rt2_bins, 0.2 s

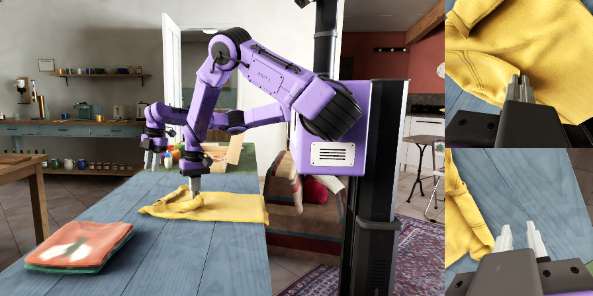R 662 -115 912, 14 2 -99, 94 -33 12, 27. L 463 -5 852, 0 0 -100, -84 -54 0, 4. Base. Camera 223 940 1197, 15 -97 -19, -99 -15 0

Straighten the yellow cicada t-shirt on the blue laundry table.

0 128 128 128 128 128 128 182 129 129 129 128 128 130 243 128 128 128
